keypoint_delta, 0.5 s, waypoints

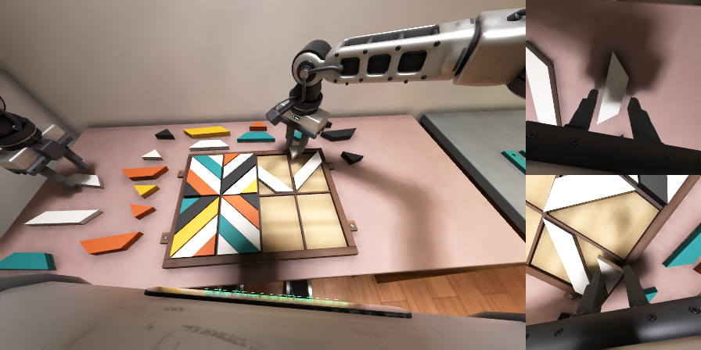R 90 354 348, 0 100 0, -76 0 66, 29. L -492 374 266, 0 100 0, 11 0 99, 45. Base. Head 4 55. Camera 414, 0 82 57, 100 0 0

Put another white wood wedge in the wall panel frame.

R501512498478501520522501482 L499511501 B500500500 E500500
